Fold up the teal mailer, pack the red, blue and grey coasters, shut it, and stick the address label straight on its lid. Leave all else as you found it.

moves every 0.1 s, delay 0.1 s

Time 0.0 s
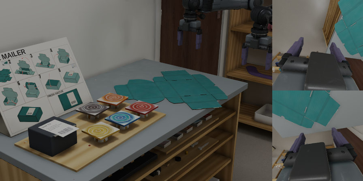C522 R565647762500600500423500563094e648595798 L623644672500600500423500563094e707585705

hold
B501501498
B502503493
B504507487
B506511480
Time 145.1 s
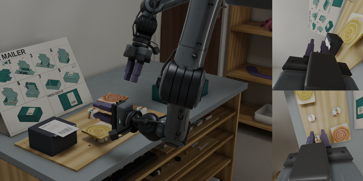C522 R489643623472591468423499564024e576557665 L461645562420500560500600500026e519590472

R501500501500500499500 B499535501
B500527501
R500500501 B500518500
B500509500
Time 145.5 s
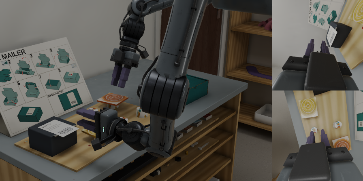C522 R479643610473591468423500564024e565557652 L451645549420500560500600500026e509590459

hold
R501500501
hold
hold
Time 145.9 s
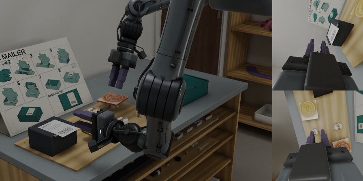C522 R478643609473591468423500564024e564557651 L450645547420500560500600500026e508590457

L499514504
L499528508
L500532510500501500500
L497531509
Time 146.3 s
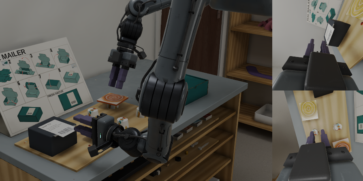C522 R478643609473591468423500564024e564557651 L450653550420499560500600500026e512595465

L490524511
L485516515
L485508513
L489503509
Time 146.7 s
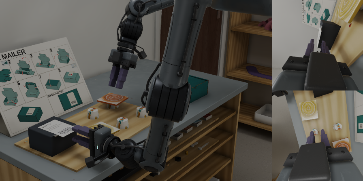C522 R478643609473591468423500564024e564557651 L445662555420499560499600500026e513599477

L491501506
L492500505
L495500504
hold
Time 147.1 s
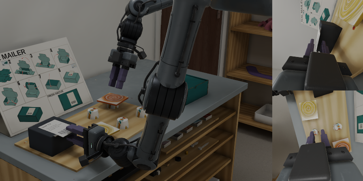C522 R478643609473591468423500564024e564557651 L441662558420499560499600500026e512599479

hold
L500500499500500500474
hold
L500500500
